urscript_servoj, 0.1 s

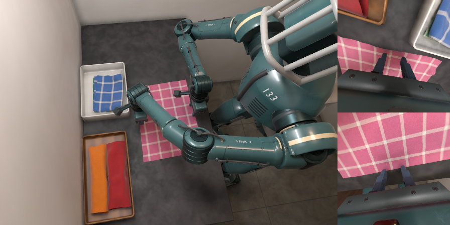R joints 51 33 -79 132 58 -103 89, 270 -84 41, 1 0 -100, 6 -100 0, 39. L joints 91 -8 -115 57 -75 70 65, 501 -72 47, -1 0 -100, 5 -100 0, 39. Torso joints 325. Camera 511 372 1063, -12 -40 -91, -99 15 6
servoj([0.8974, 0.5684, -1.3786, 2.3075, 1.0081, -1.7936, 1.5537]) # right
rq_move(165) # right
servoj([1.5803, -0.1331, -2.0003, 1.0018, -1.3099, 1.2208, 1.1344]) # left
rq_move(165) # left
set_torso([0.325])

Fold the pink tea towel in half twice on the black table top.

servoj([0.8953, 0.5674, -1.3812, 2.3040, 1.0039, -1.7906, 1.5519]) # right
servoj([1.5741, -0.1352, -2.0027, 0.9968, -1.3124, 1.2173, 1.1326]) # left
